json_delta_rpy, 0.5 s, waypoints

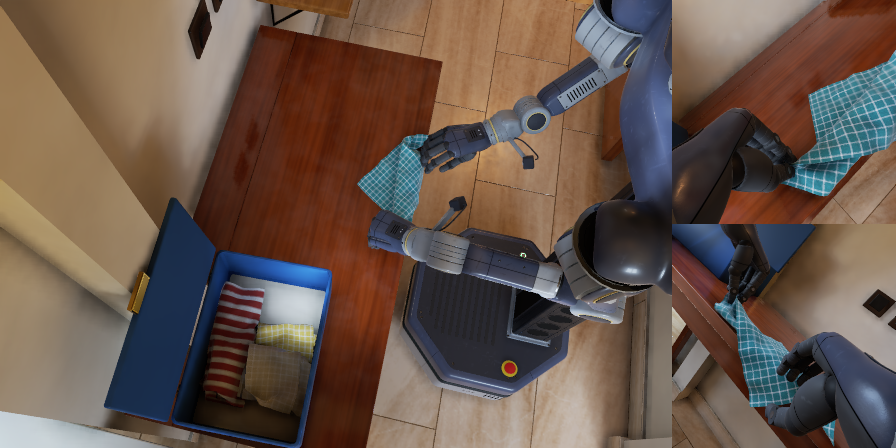R 296 -117 12, 46 26 -85, 74 42 53, 36, tips 15 21 125, 21 72 125, 4 73 125, -12 73 122, -28 75 109. L 374 71 28, 4 -19 -98, -94 32 -10, 0, tips 13 -41 125, 21 -51 126, 4 -49 126, -12 -47 122, -28 -49 109. Base. Camera 401 558 1233, 7 -37 -93, -97 -23 2

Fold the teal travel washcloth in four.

{"right": {"position": {"x": 0.3, "y": -0.5, "z": -0.3}, "rotation": {"roll": 0.0, "pitch": 0.1, "yaw": 0.0}, "grip": 0.37, "thumb": {"thumb_x": -0.1, "thumb_y": -0.6, "thumb_z": -0.2}, "index": {"index_x": 0.0, "index_y": 0.7, "index_z": 0.1}, "middle": {"middle_x": 0.1, "middle_y": -0.2, "middle_z": 0.0}, "ring": {"ring_x": -0.1, "ring_y": -0.2, "ring_z": 0.2}}, "left": {"position": {"x": 34.5, "y": 2.8, "z": 0.9}, "rotation": {"roll": -0.3, "pitch": -1.1, "yaw": 3.6}, "thumb": {"thumb_x": 6.3, "thumb_y": -33.7, "thumb_z": -17.0}, "index": {"index_x": -1.9, "index_y": 18.8, "index_z": -8.8}, "middle": {"middle_x": 0.9, "middle_y": 10.5, "middle_z": -5.6}, "ring": {"ring_x": 0.0, "ring_y": -0.7, "ring_z": 0.0}, "little": {"little_x": 0.0, "little_y": -0.7, "little_z": 0.0}}, "base": {"forward": 0.0, "left": 0.1, "turn_left": 0.0}}
